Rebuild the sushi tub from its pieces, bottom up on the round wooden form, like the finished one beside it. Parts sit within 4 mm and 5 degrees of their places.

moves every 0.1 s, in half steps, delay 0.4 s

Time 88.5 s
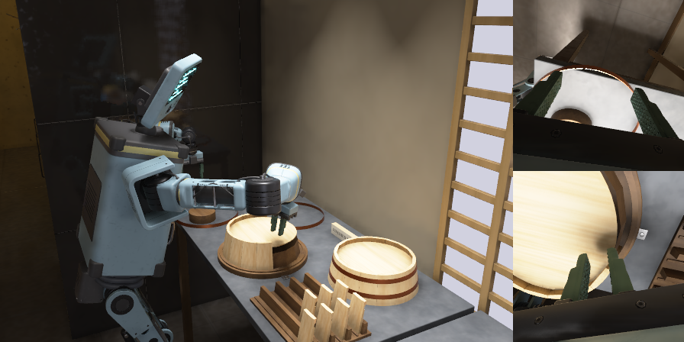C519 R515685622487598512576518438024e502617545 L418689786501600499589500546088e343627771

R534506371499446501500
R534506371497446500503
R535506372499446499500
R534506373499446499500
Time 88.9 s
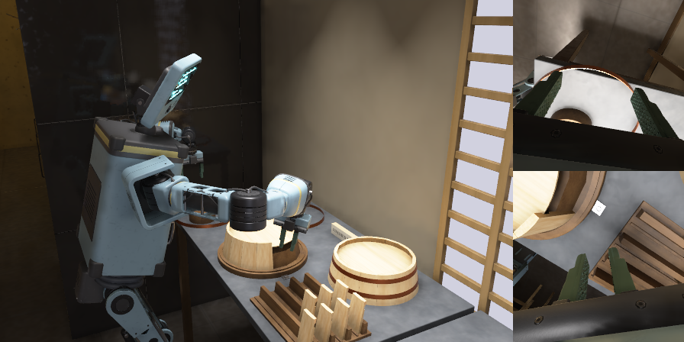C519 R522686594483598506594518472026e492620528 L418690786501600499589500546088e343627771

R534506376499448501500
R532504383499450501500
R525502410499462499500
R518502438499474499500
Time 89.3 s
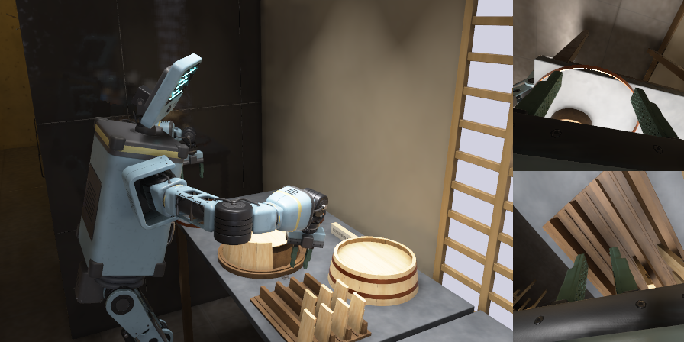C519 R529687566482598499598518511029e482624518 L418690786501600499589500546088e343627771

R509502469499486499500
hold
R501500501500498500500
hold
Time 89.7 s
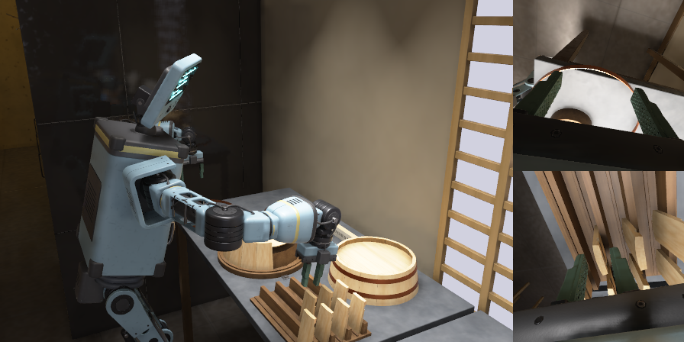C519 R535688544483598493590519540029e477625513 L418689786501600499589500546088e343627771

hold
R497514500
R496530498
R494536497
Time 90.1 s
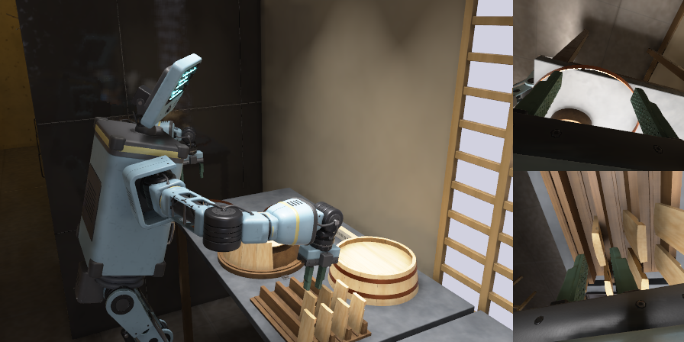C519 R536688541483598492588519545029e476626512 L418690786501600499589500546088e343627771

R496532498499500499470
R497518500
hold
hold
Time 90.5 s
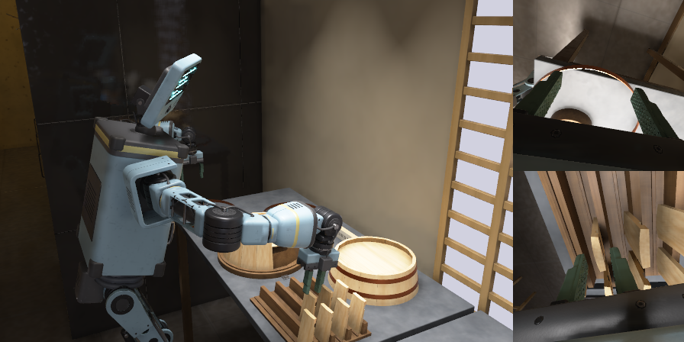C519 R535692541483598492588519545029e476626512 L418690786501600499589500546088e343627771

R500496500
R500470500
R500438500
R500406500500502500500
